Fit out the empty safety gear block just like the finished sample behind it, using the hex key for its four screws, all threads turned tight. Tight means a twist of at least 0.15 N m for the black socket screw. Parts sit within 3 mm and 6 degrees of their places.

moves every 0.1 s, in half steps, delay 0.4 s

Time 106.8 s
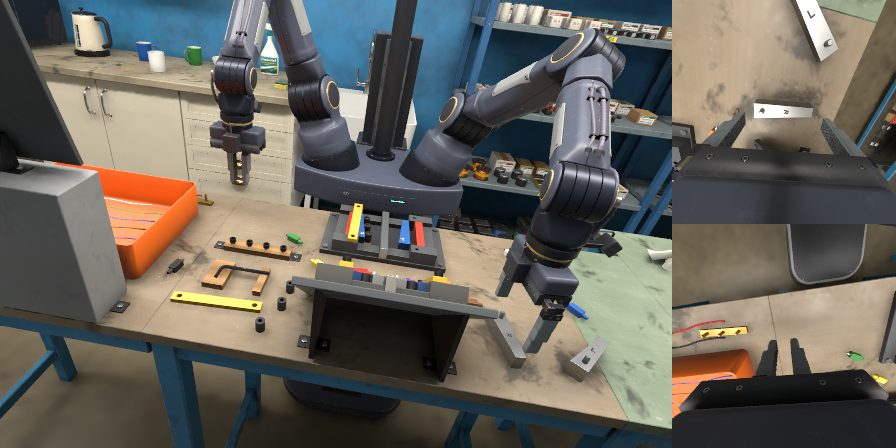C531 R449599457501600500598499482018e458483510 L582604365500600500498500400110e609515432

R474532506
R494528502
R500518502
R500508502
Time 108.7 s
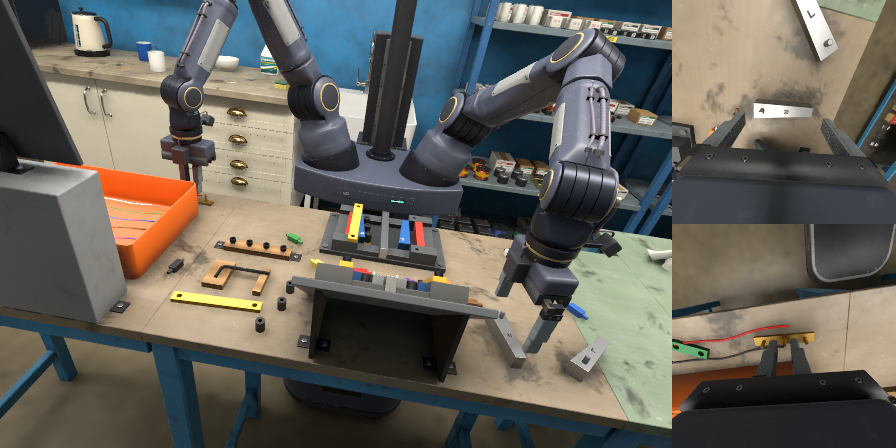C531 R422613463500600500598500481018e448490499 L582604365500600500498500400110e609515432

R500500502500500500482
hold
hold
R502498502
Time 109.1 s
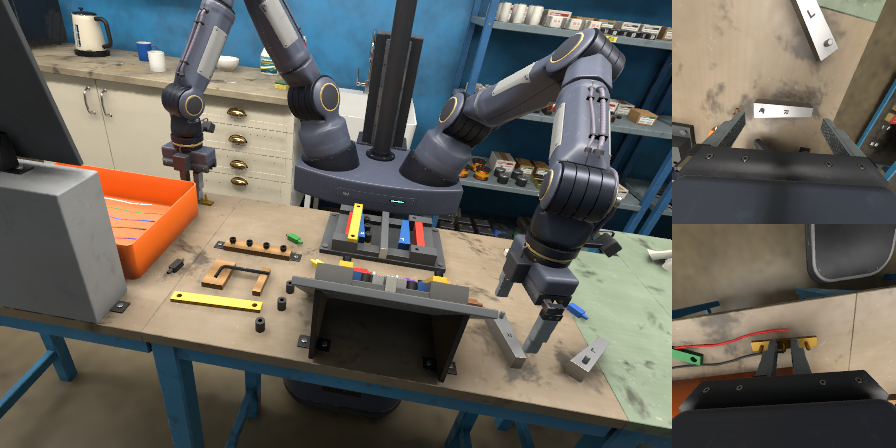C531 R422616463500600500598500481018e447491497 L582604365500600500498500400110e609515432

hold
hold
hold
hold
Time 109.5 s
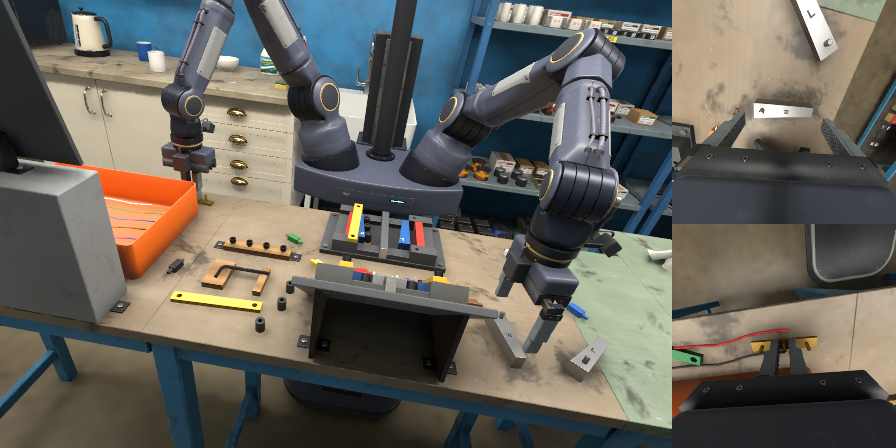C531 R422617463500600500598500481006e447491497 L582604365500600500498500400110e609515432

hold
hold
R502496500
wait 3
R502488502
R502476502
R502456502
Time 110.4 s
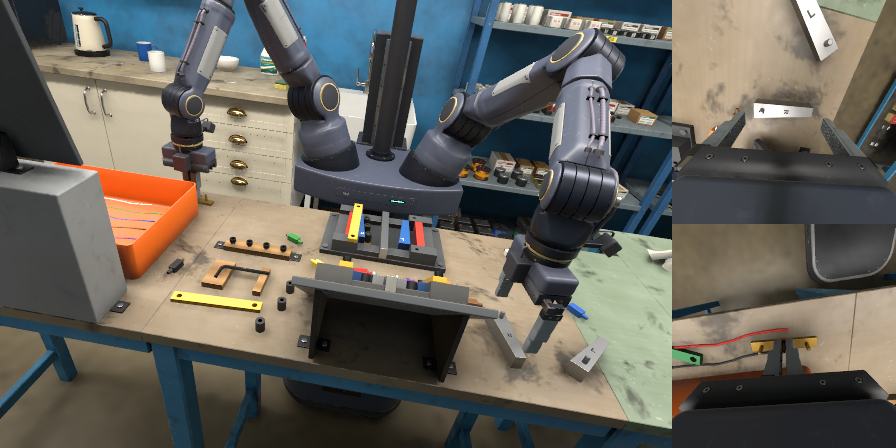C531 R422616463500600500598500481005e447491497 L582604365500600500498500400110e609515432

R504438502
R518436500500494500500
R538446494500486500500
R572466488500474500500
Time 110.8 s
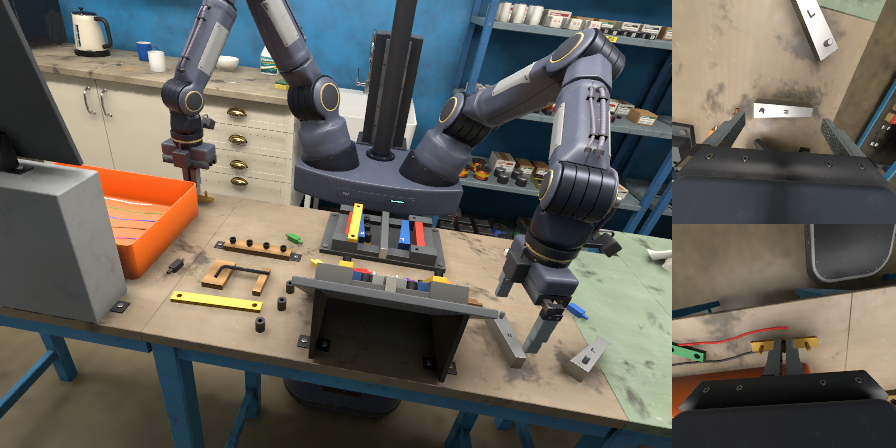C531 R422612463500600500598500481005e449489500 L582604365500600500498500400110e609515432

R602484483500464500500
R618494481500460500500
R624496479500458500500
R630498479500454498500
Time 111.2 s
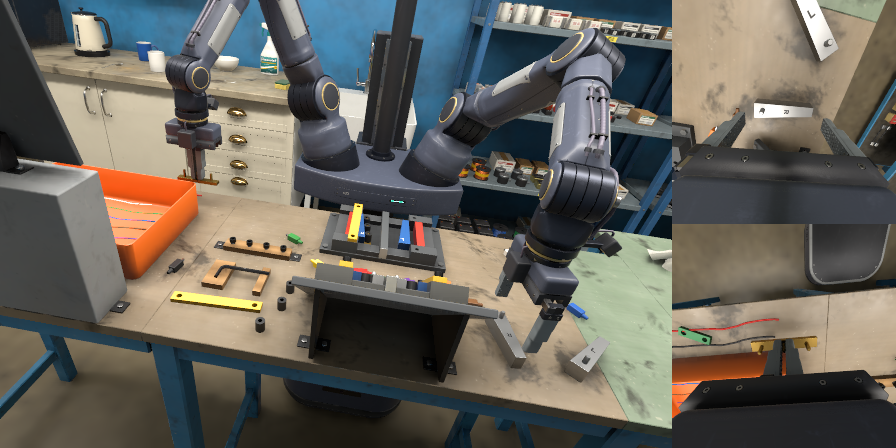C531 R428601462500600499599500488005e455485507 L582604365500600500498500400110e609515432

R630500479500454498500
R628500479500456498500
R632498477500454498500
R628498479500454498500
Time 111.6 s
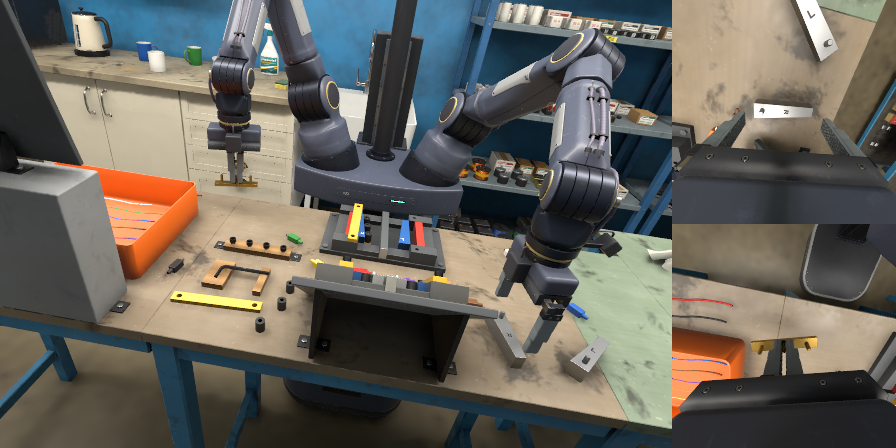C531 R454600457499600500598501519005e459483511 L582604365500600500498500400110e609515432

R628500479500456498500e510512426
R630500477500454498500
R628498477500456498500
R630498477500454498500
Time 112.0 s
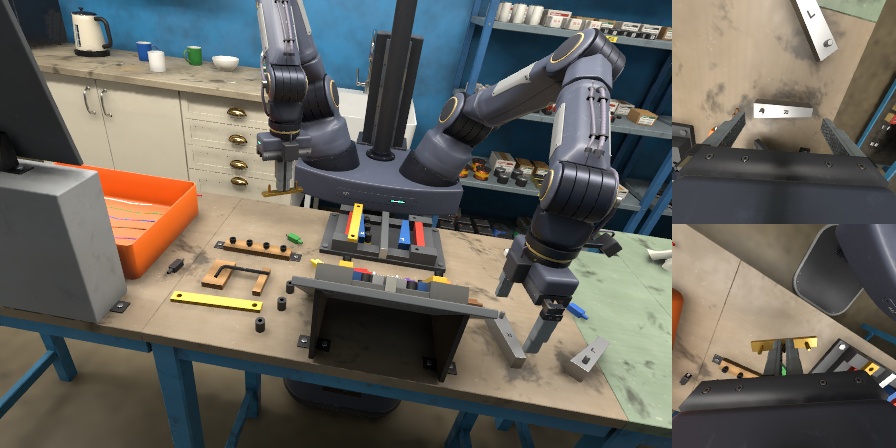C531 R481600453500600500586500551005e460483503 L582605365500600500498500400110e609515432

R628498477500456498500
R624498469500456498500
R618500461498456498500
R600504455498460500500
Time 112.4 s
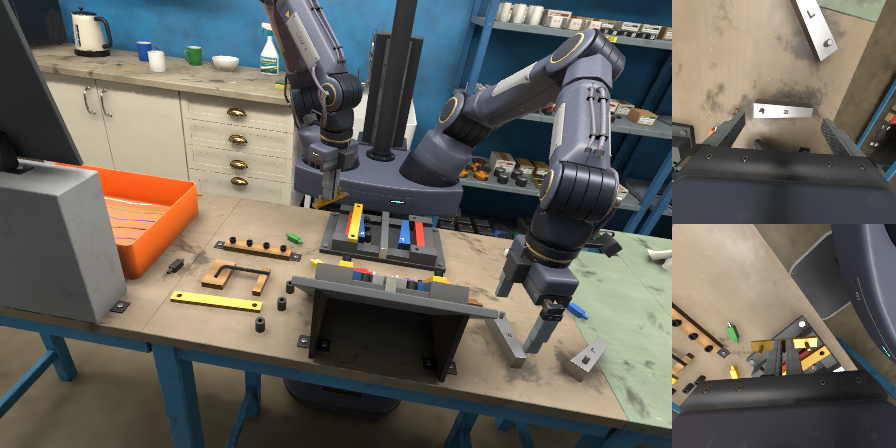C531 R509600448500600500564500577005e464486486 L582605365500600500498500400110e609515432

R578508457500468500500
R550514470500480498500
R522522486498490498500
R504520496
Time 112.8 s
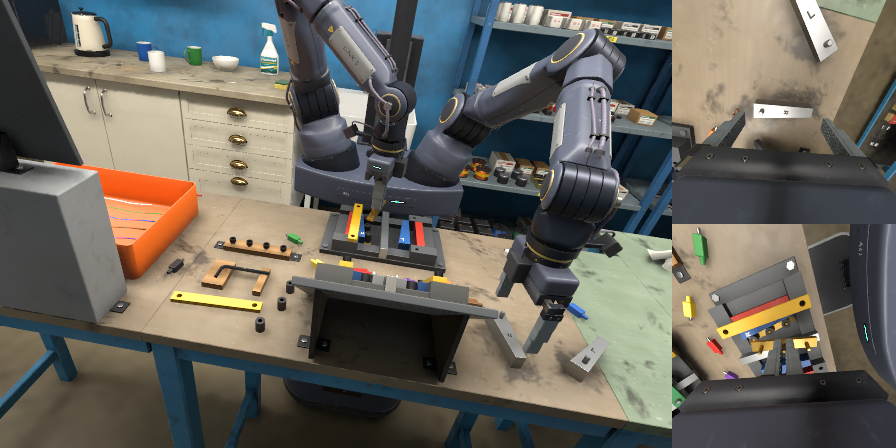C531 R537600439500600500533500594005e481493465 L582605365500600500498500400110e609515432

R500512500
R498504502
hold
hold
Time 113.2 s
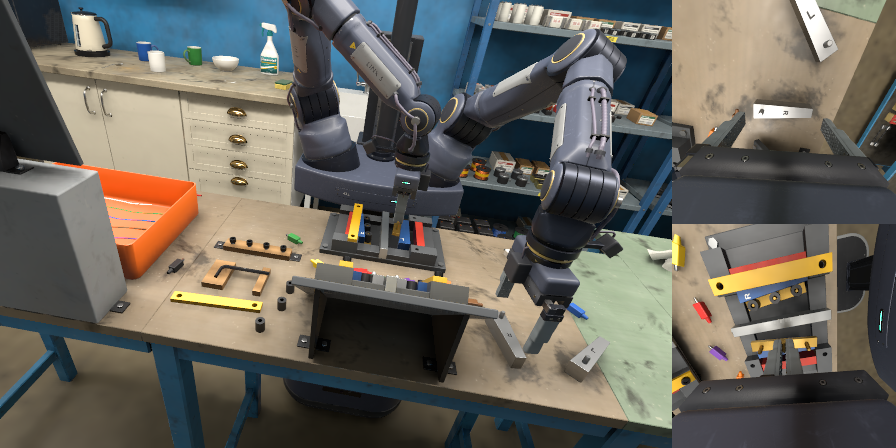C531 R544604434500600500523500597005e486498458 L582605365500600500498500400110e609515432

hold
hold
hold
hold
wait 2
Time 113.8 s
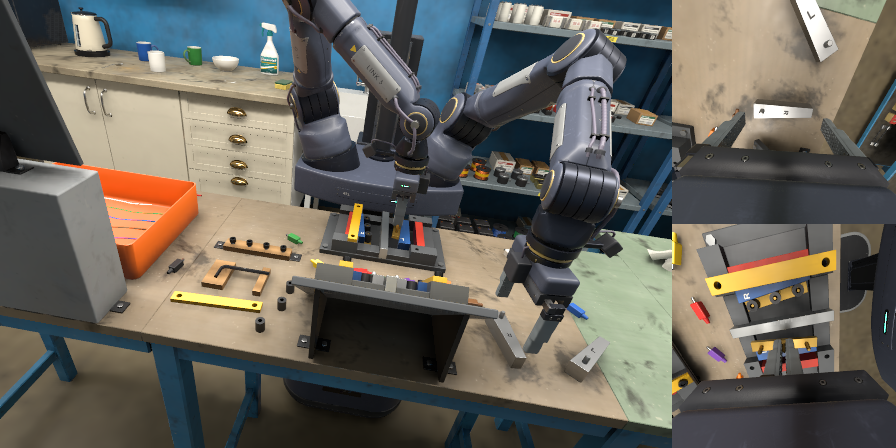C531 R544605434501600500523500597005e487498458 L582605365500600500498500400110e609515432

R498500502
hold
hold
R498498504
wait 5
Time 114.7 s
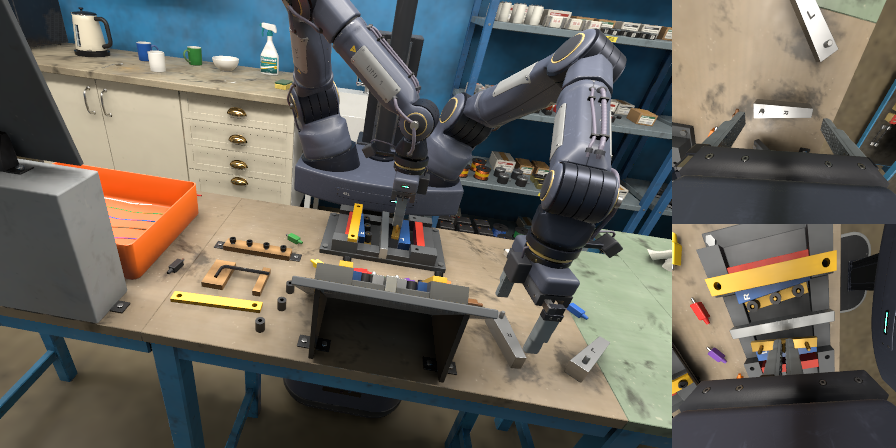C531 R544605434500600500523500597005e486498458 L582605365500600500498500400110e609515432

hold
R498500500500502500500
R498504500
R498508500
R498510502
R498510502
R498510502
R500510504
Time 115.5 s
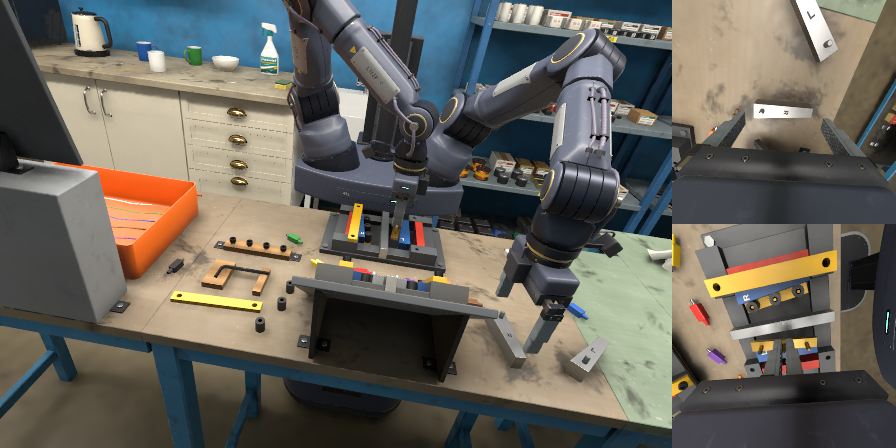C531 R544606434500600500524500597005e487498458 L582605365500600500498500400110e609515432

R500510504
R500508502
R498508502
R498510502
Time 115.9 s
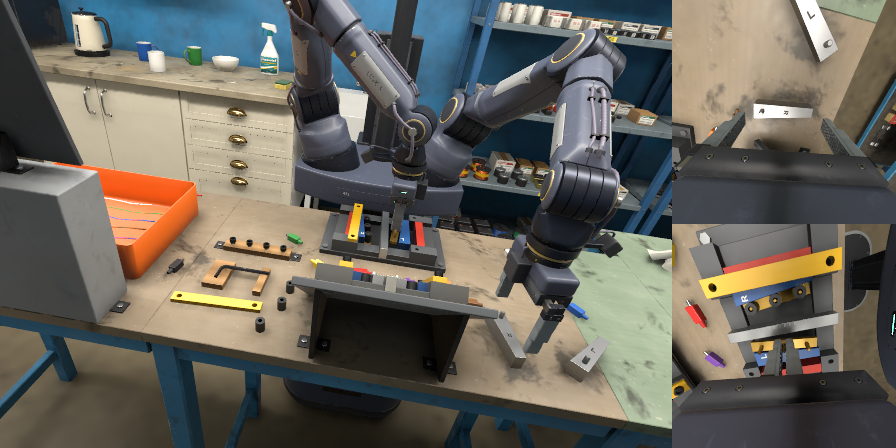C531 R544609434500600500524500597005e487499457 L582605365500600500498500400110e609515432

R498510502
R500510502
R502508502
R504502502
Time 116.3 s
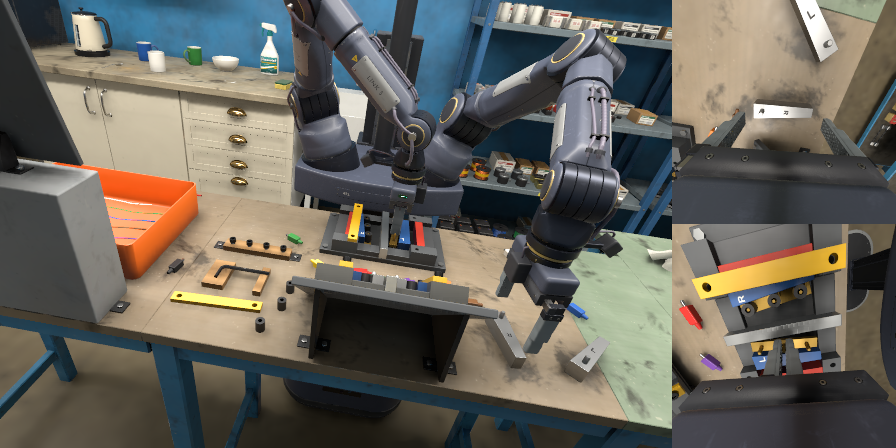C531 R544611434501600500524500597005e489501455 L582605365500600500498500400110e609515432

R508498500
R510498500
R510498500
R510498500
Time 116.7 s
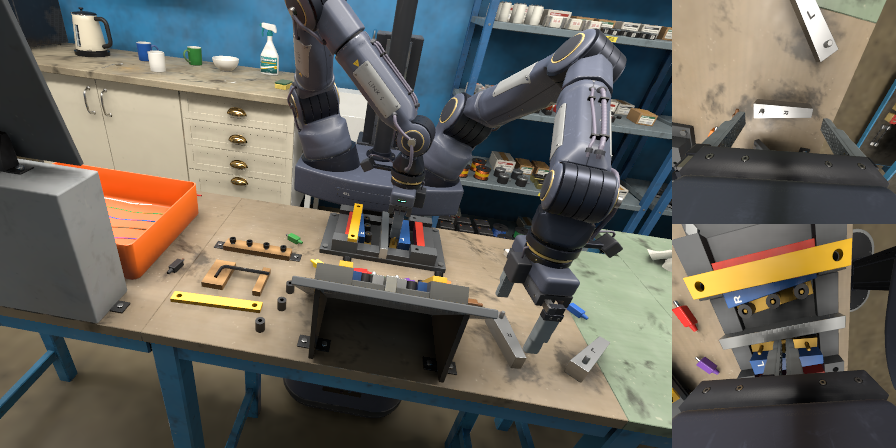C531 R544613434500600500524500597005e490501454 L582605365500600500498500400110e609515432

R510498502
R510498502
hold
R500500502
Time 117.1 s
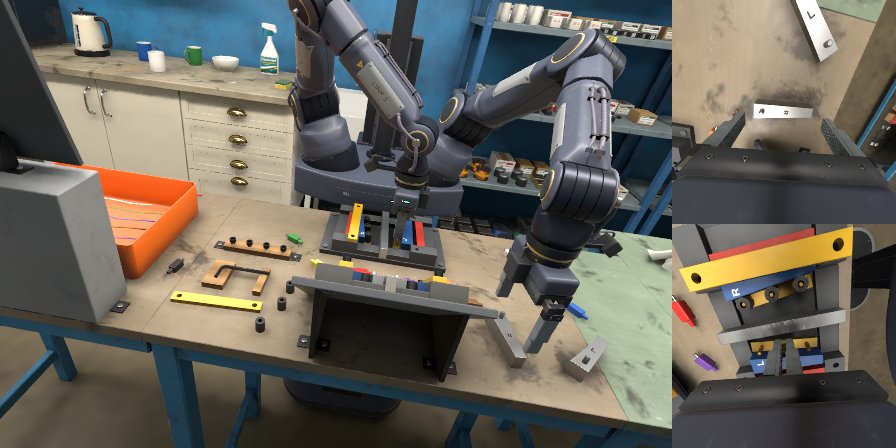C531 R546613434500600500524500597005e491502454 L582605365500600500498500400110e609515432

hold
hold
hold
R498500502500500500510
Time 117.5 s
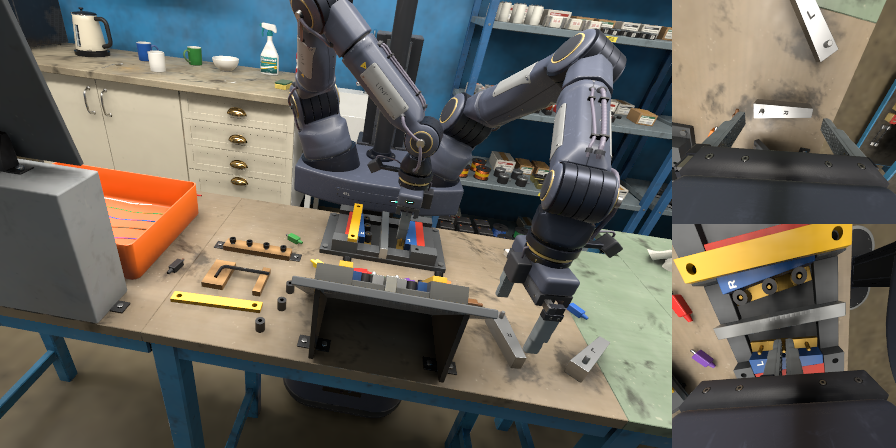C531 R548613434500600500524500597005e492502454 L582605365500600500498500400110e609515432

R498500502500500500506
hold
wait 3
R498492502
R498482502
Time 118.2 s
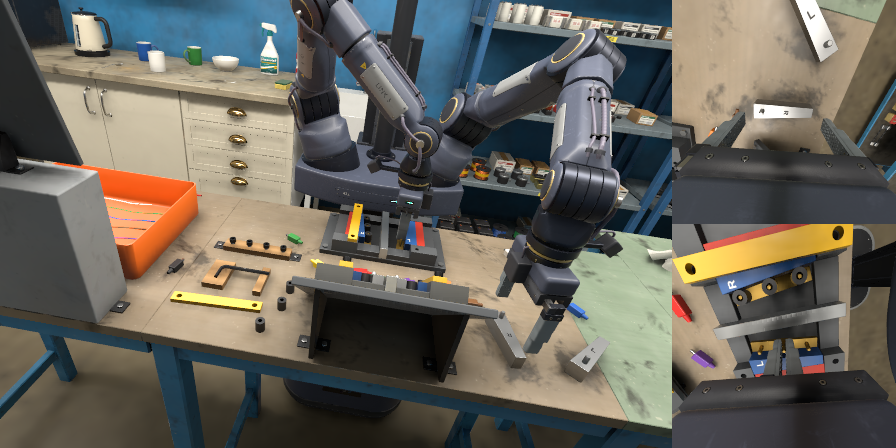C531 R548614434500600500524500597007e492502453 L582605365500600500498500400110e609515432

R498464502
R498446502
R486440490500500500517e466484518
R464450474500502500500
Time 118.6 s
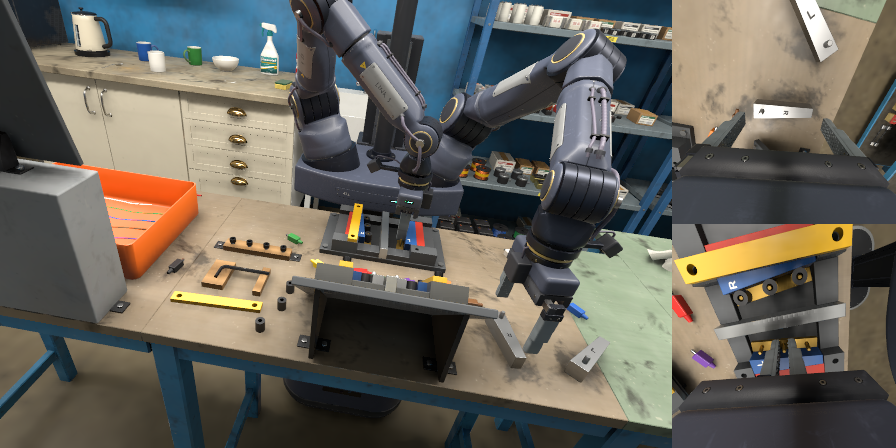C531 R548613434500600500524500597011e492502454 L582605365500600500498500400110e609515432

R436468454
R412484437500504500500
R399496425500506500500
R393500423500506500500
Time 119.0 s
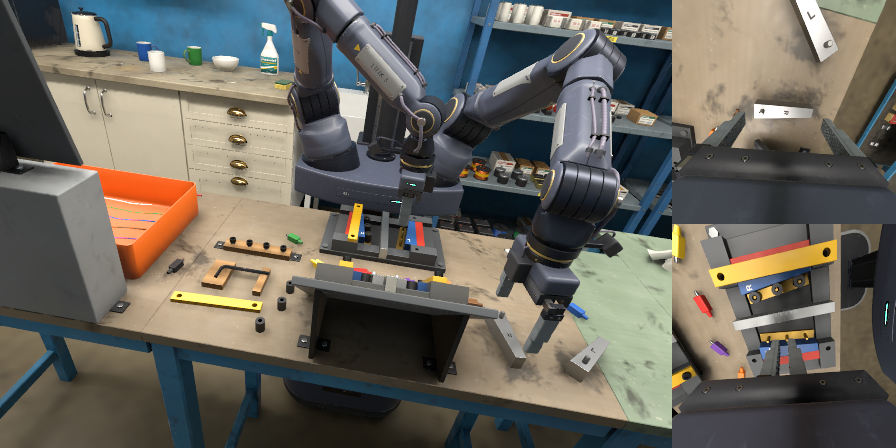C531 R544601431500600500525500597019e485498458 L582605365500600500498500400110e609515432

R393498421500504500500
R395498423500504502500
R393500421500506502500
R395500423498506500500
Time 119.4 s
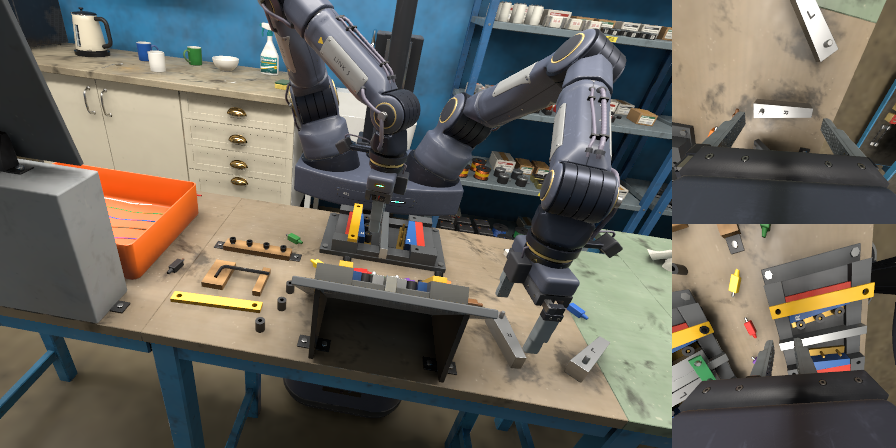C531 R523599415501600500528500596028e472500459 L582605365500600500498500400110e609515432

R406506431498504500500
R422514443498504502500
R448524462
R476530482
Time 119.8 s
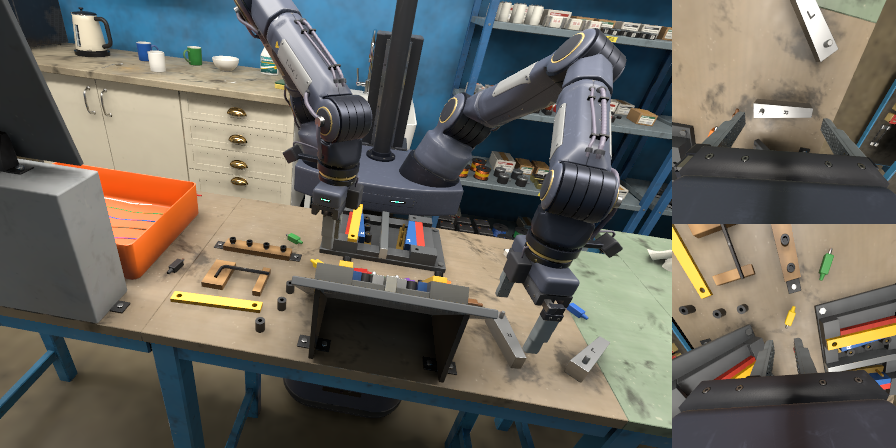C531 R504599400501600501531499595028e465504458 L582605365500600500498500400110e609515432

R494528496
R500520502
R500510502
hold
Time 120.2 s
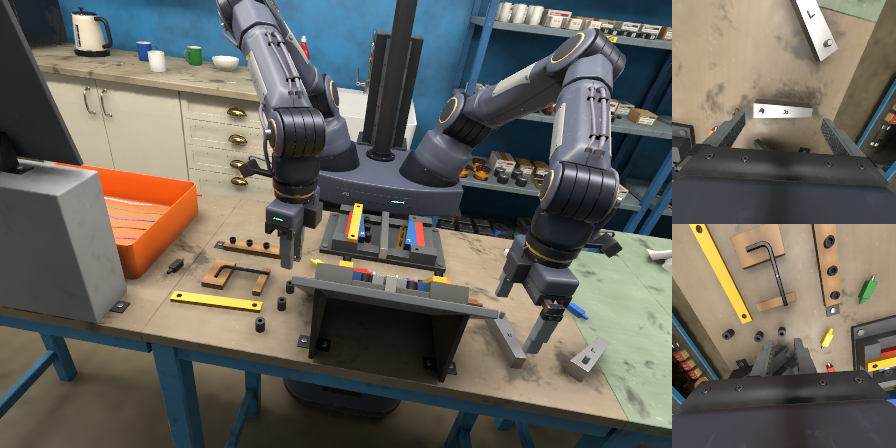C531 R489603389500600500533500594028e460510454 L582605365500600500498500400110e609515432

R500500502
hold
hold
hold
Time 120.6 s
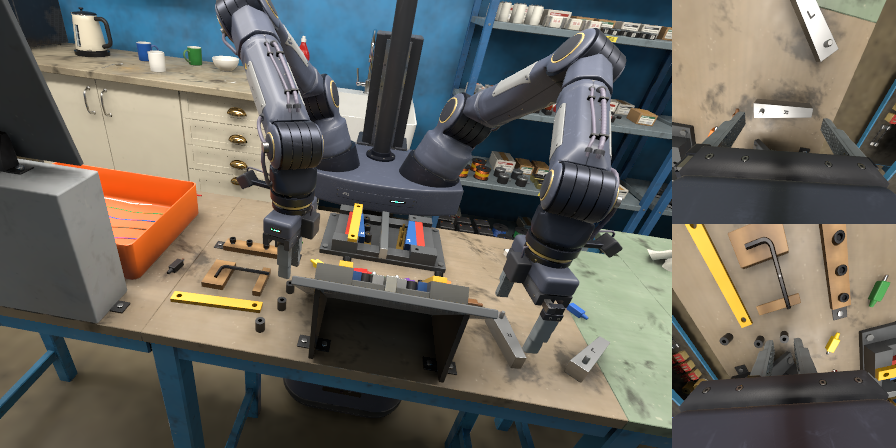C531 R489607388500600500533500594028e460512453 L582604365500600500498500400110e609515432

R502510502
R504524502
R502534502e496524484
R500538502
R500532502500502498500
R502524502
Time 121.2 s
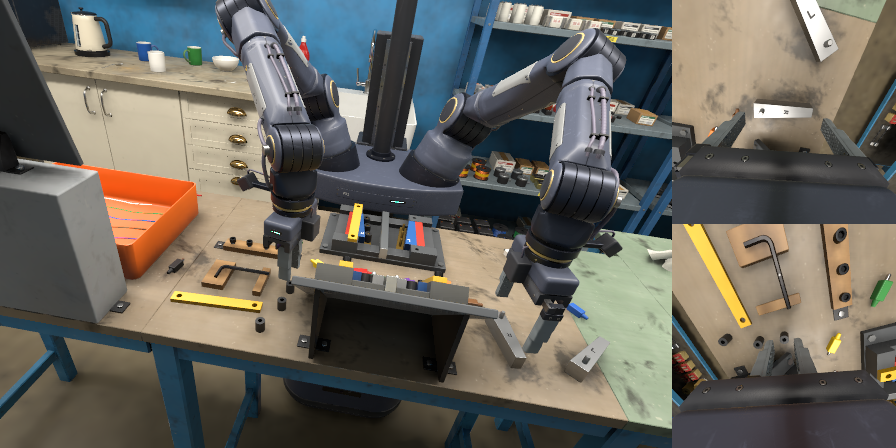C531 R489609388500600500533500594028e460513452 L582604365500600500498500400110e609515432

R500512502500500500500
hold
hold
R500498502500500500472
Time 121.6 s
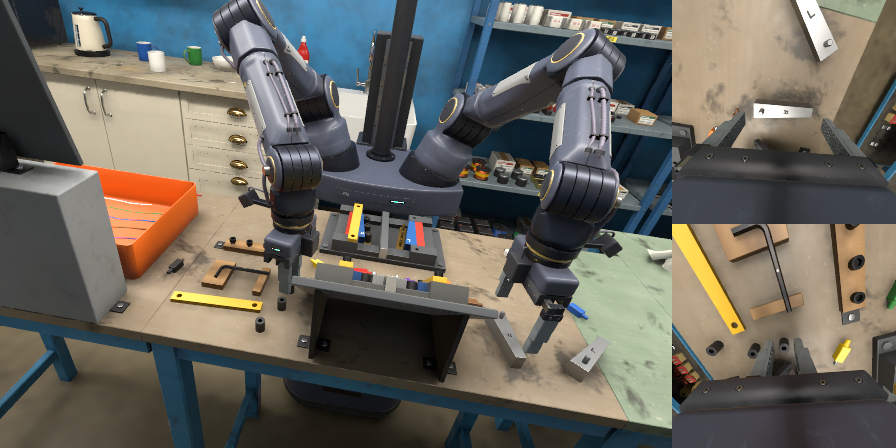C531 R489617388501600500534500594028e459517449 L582605365500600500498500400110e609515432

hold
hold
hold
hold
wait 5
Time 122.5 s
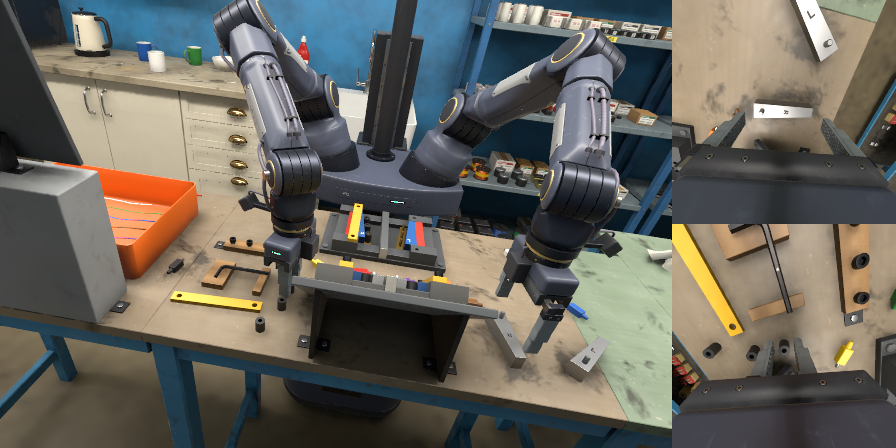C531 R489617388500600500534500594028e460518449 L582604365500600500498500400110e609515432

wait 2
R500490502
R500476502
R500456502
R502440504
R512436510
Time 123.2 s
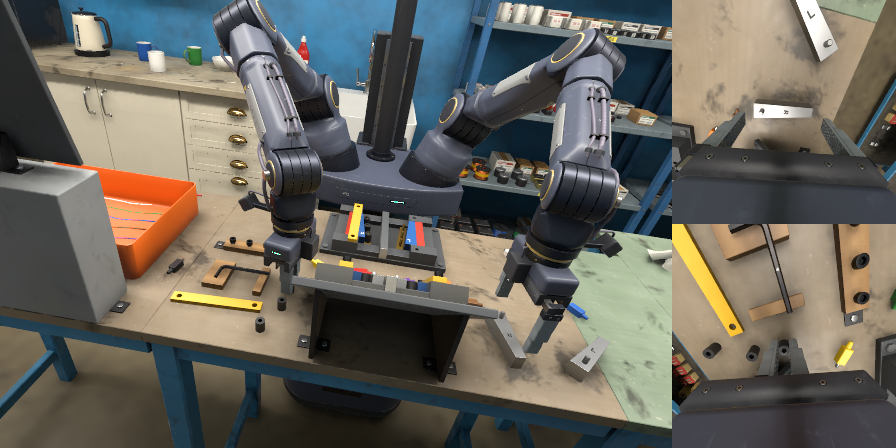C531 R489617388500600500534500594015e460517449 L582605365500600500498500400110e609515432

R528442520500498500500
R556462540500496500500
R580480555500496500500
R594492565500494500500
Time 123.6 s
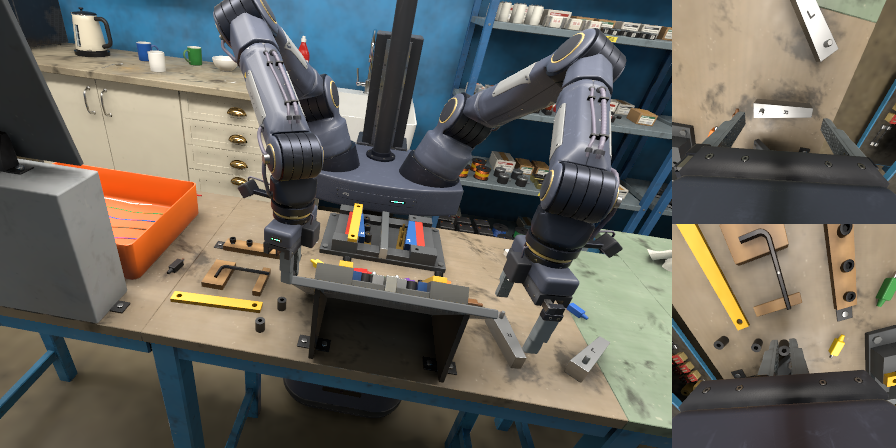C531 R489609388500600500534500594015e460514452 L582605365500600500498500400110e609515432

R602496569500494500500
R606498573500494500500
R606498573502494500500
R606498573500494498500
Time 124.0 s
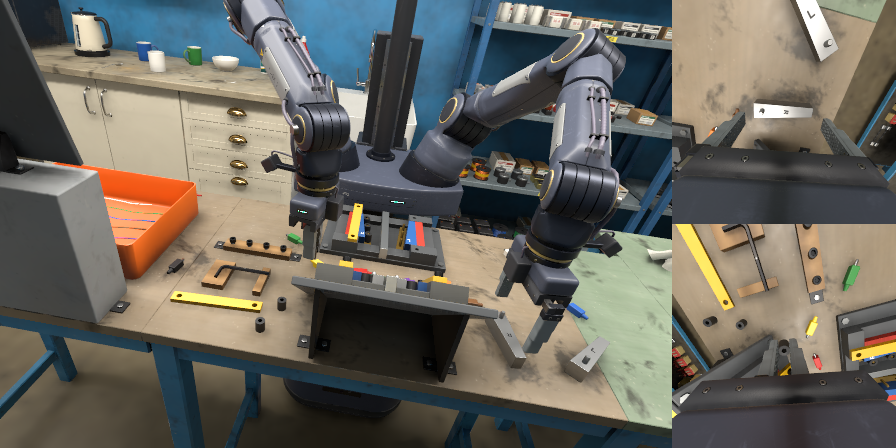C531 R500601396500600500532500595015e464506456 L582604365500600500498500400110e609515432

R602498571500496498500e550494494
R586502561500496500500
R570508550500496500500
R544518532
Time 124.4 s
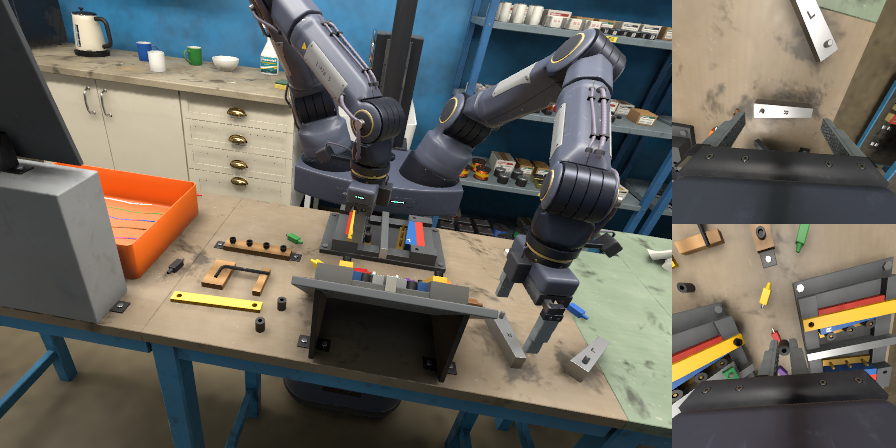C531 R526600413500600500527500596015e477501457 L582604365500600500498500400110e609515432

R522524518
R504518506
R500512502
R498504502500498500500
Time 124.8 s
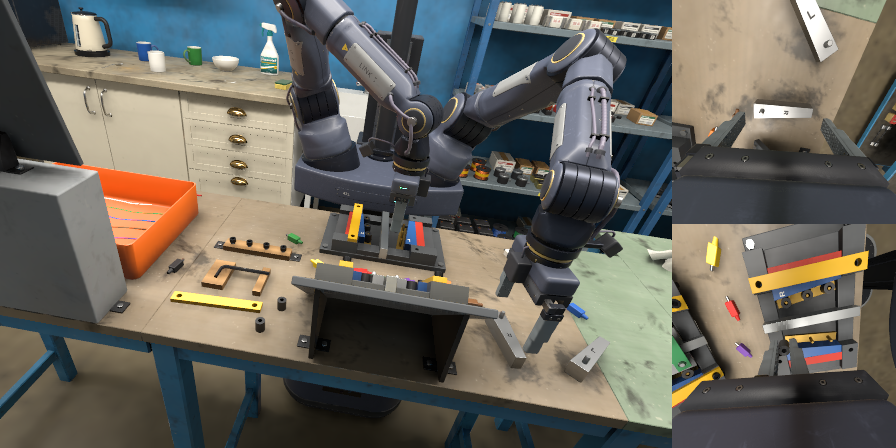C531 R544602425500600500524500597015e486501455 L582605365500600500498500400110e609515432

hold
hold
hold
hold
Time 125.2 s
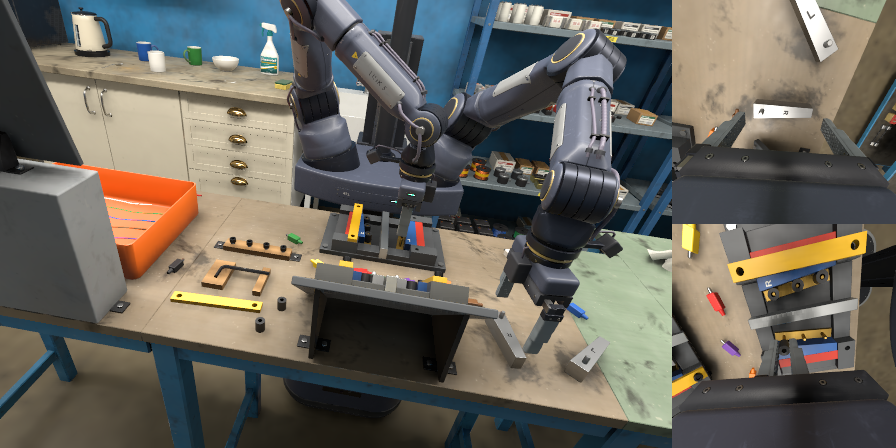C531 R545605426500600500524500597015e488502454 L582605365500600500498500400110e609515432

R500500502
hold
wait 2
R498500502
R500504502500502500500
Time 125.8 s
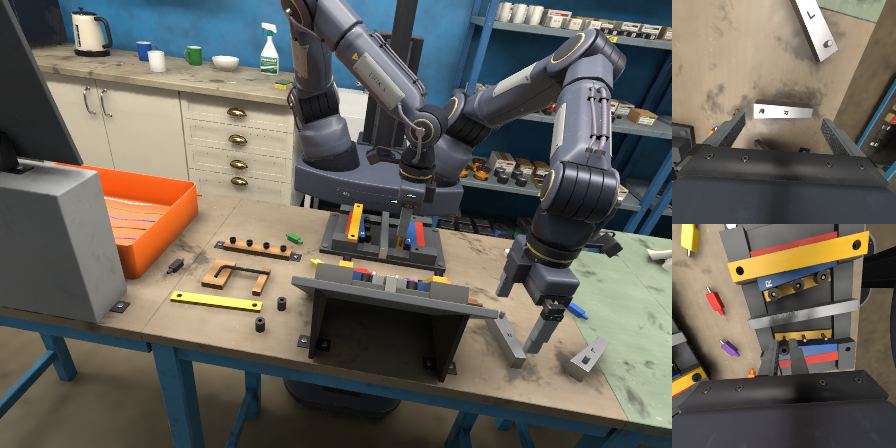C531 R545606426500600500523500597015e488502454 L582605365500600500498500400110e609515432

R500506502
R500506502
R500506502
R498506502
R498506502
R498508502
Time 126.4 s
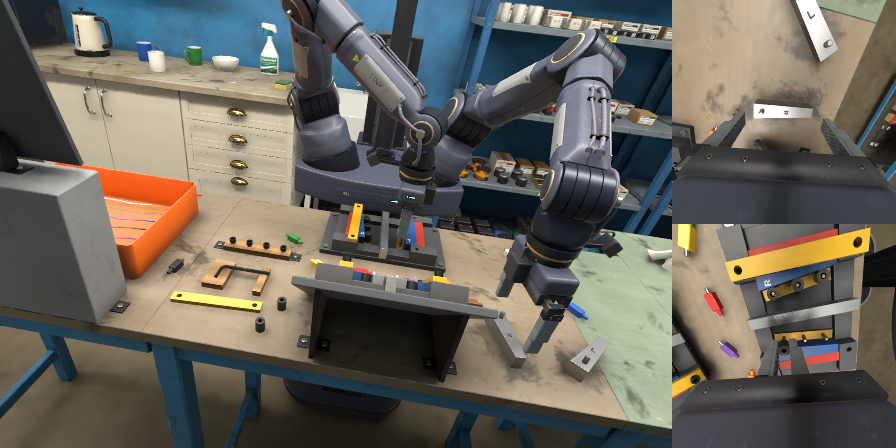C531 R546607426500600500524500597015e488502453 L582605365500600500498500400110e609515432

R500508502
R500508502
R498508502
R498510502
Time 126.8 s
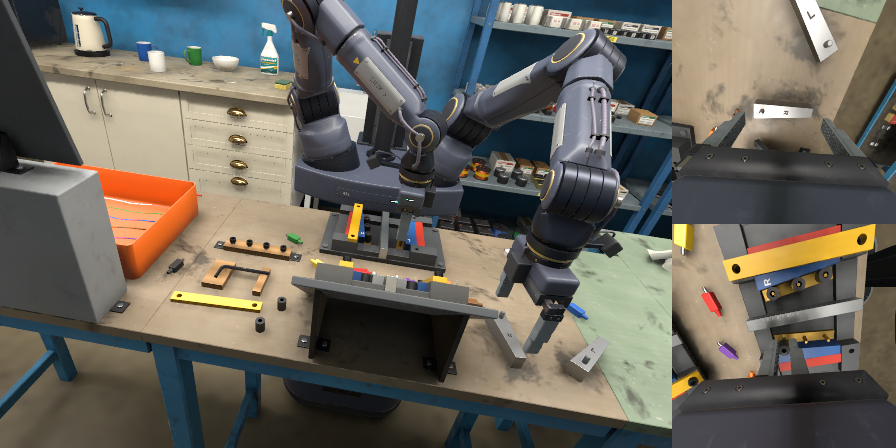C531 R546608426500600500524500597015e489503453 L582605365500600500498500400110e609515432

R498510502
R500510502
R498506504
R498502502
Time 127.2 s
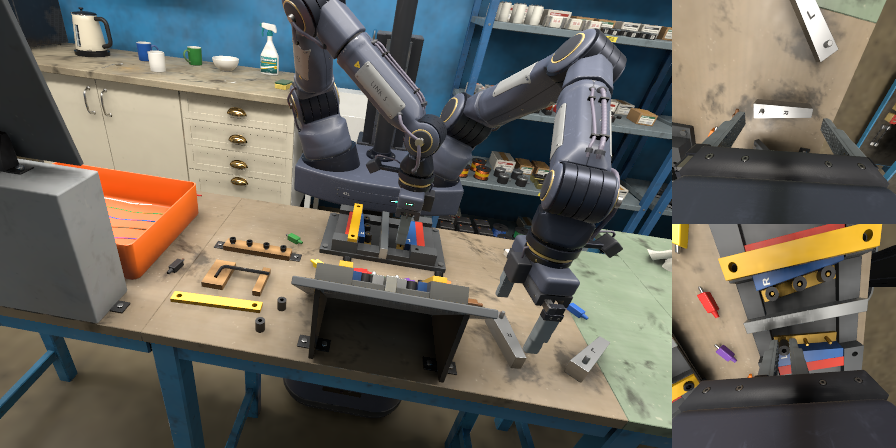C531 R546611426500600500524500597015e489504452 L582605365500600500498500400110e609515432

R498498502
hold
hold
hold
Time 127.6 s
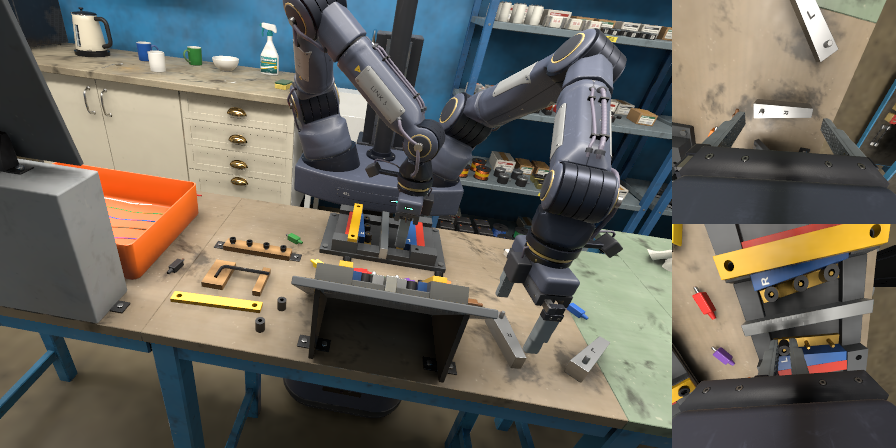C531 R546612426500600500524500597015e490505451 L582605365500600500498500400110e609515432

hold
hold
R500500502500500500510
R500500502500500498505
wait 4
R498496502
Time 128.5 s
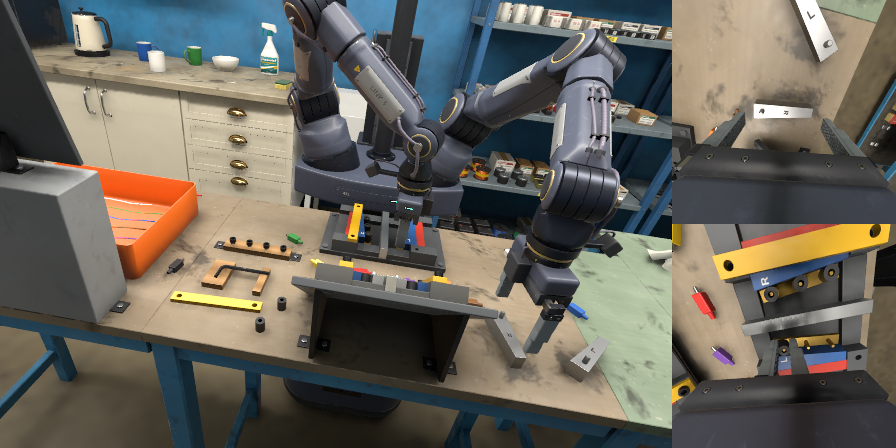C531 R546612426501600500524500597015e490505451 L582605365500600500498500400110e609515432

R498486502
R498472502
R496454502
R486444496500500500508
R464450484
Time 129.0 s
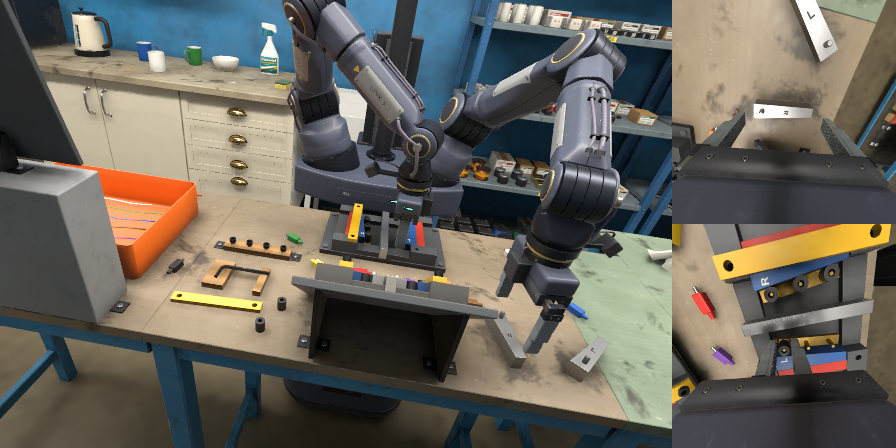C531 R546612426501600500524500597020e489505451 L582605365500600500498500400110e609515432

R436464470500498500500
R408482457500496500500
R390494447500496500500
R382500443500496500500
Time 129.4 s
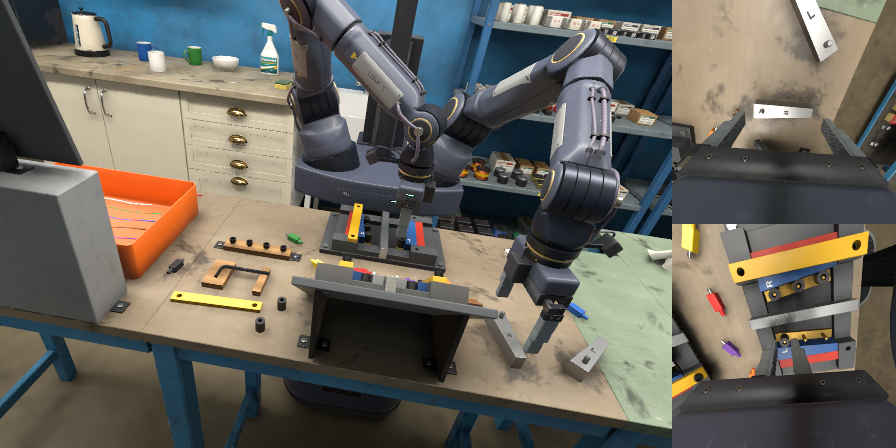C531 R545604425501600500524500597020e486501455 L582605365500600500498500400110e609515432

R384500445500496502500
R386498445498496502500
R388498445498496500500
R388500443500496500500
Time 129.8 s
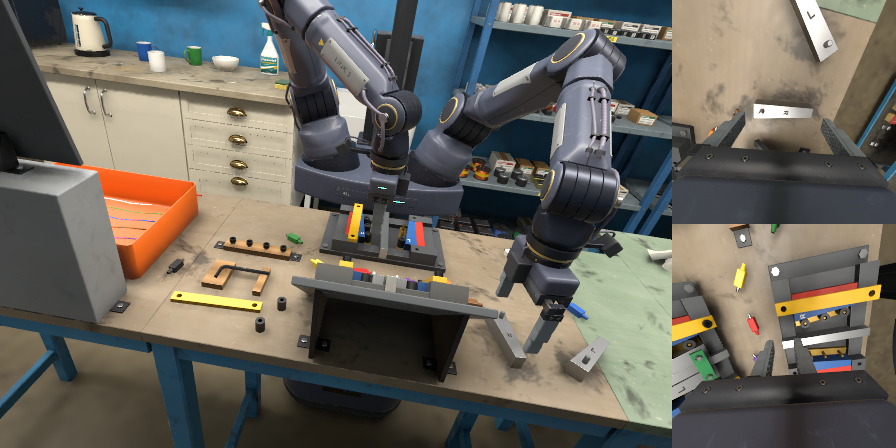C531 R527599416501600500522500598028e474500459 L582605365500600500498500400110e609515432

R394500439500496500500
R416500425500496500500
R439498406500496502500
R461500388498496502500
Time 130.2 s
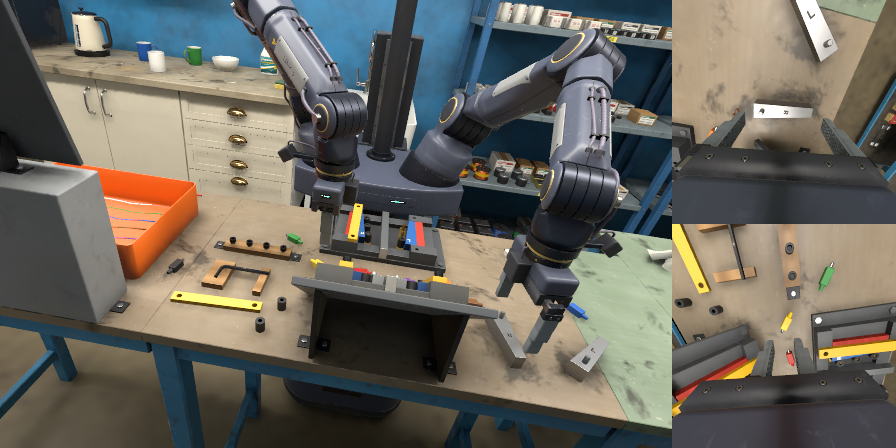C531 R502599403501600500519500598028e462503460 L582604365500600500498500400110e609515432

R479504386498496500500
R489514406
R494522434498498502500
R500528466
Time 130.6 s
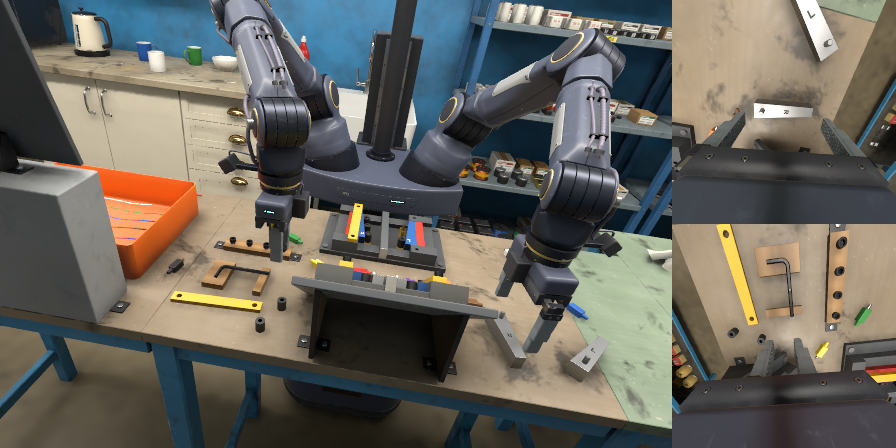C531 R483599387501600501516499599028e457511455 L582604365500600500498500400110e609515432

R502528490
R502522500
R500512502
hold
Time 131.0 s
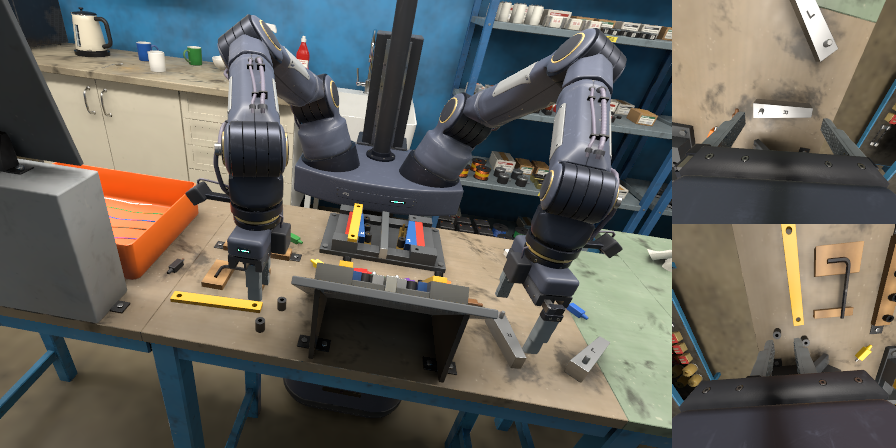C531 R479602366501600501513499599028e464527442 L582605365500600500498500400110e609515432

R502500502
hold
hold
hold
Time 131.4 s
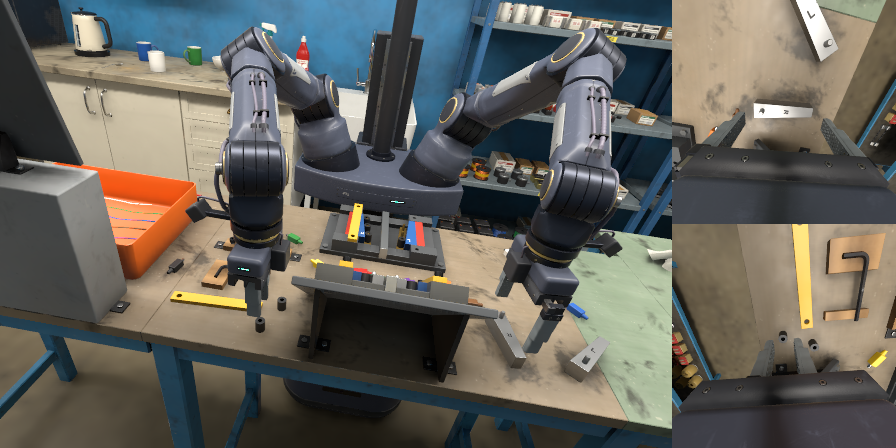C531 R479607365500600500513500599028e465530440 L582604365500600500498500400110e609515432

R502512500e498518494
R502524498
R502534500
R502534500
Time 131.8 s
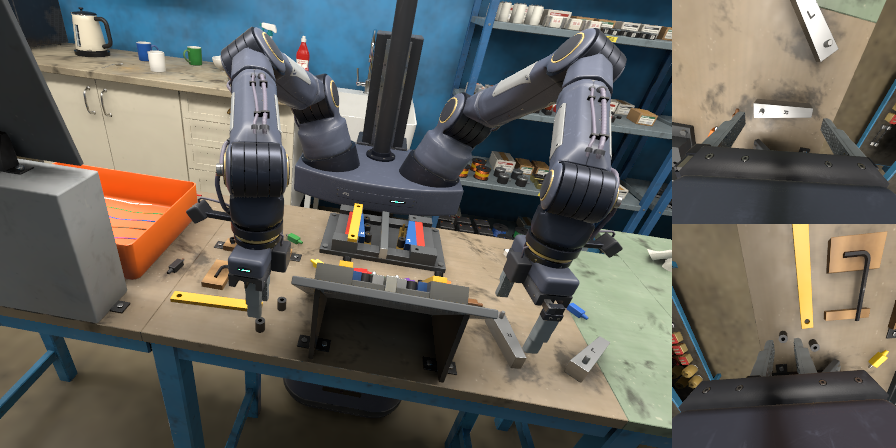C531 R479607365500600500513500599028e465530440 L582604365500600500498500400110e609515432

R500534504
R500524502
R500512502
hold
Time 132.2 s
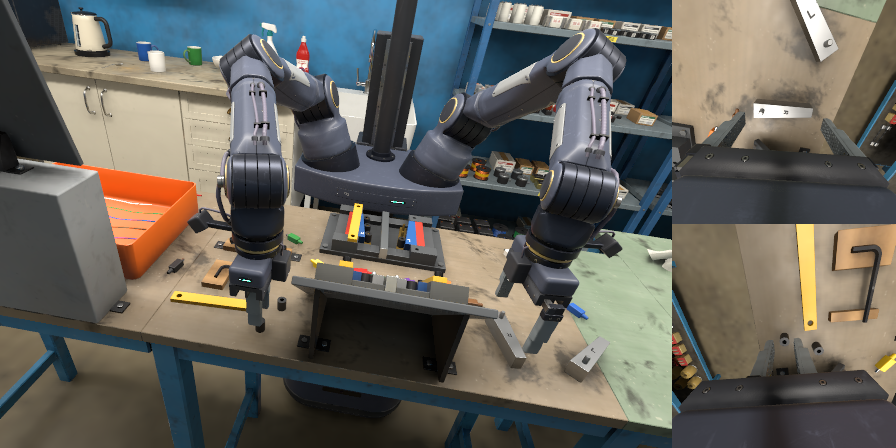C531 R480613364500600500513500599028e464534439 L582605365500600500498500400110e609515432

hold
R500498504500500500472
hold
hold
